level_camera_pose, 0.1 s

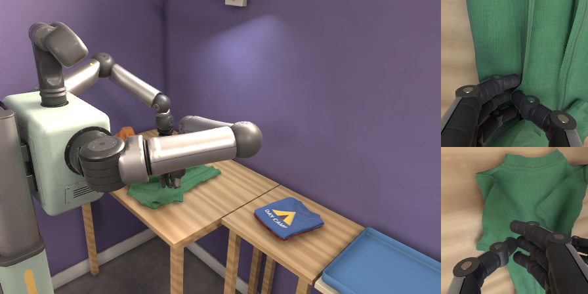R -157 711 1132, -26 92 31, -61 -40 68, 0, tips 0 -5 143, 23 4 146, 0 9 148, -23 4 146. L -187 749 1295, 6 100 -5, 70 -8 -71, 0, tips 0 5 143, 23 -3 144, 0 -12 147, -23 -3 144. Base. Camera 788, 3 43 90, 100 -6 0
R461678533474592531439460568000t500500500i500500500m500500500r500500500 L453687574506600495570492429000t500500500i500500500m500500500r500500500 B500500500

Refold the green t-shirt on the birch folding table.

R462677532475592529438462568001t500493502i500506501m500501499r500505501 L454689573506600494570491429000t500493497m500510497
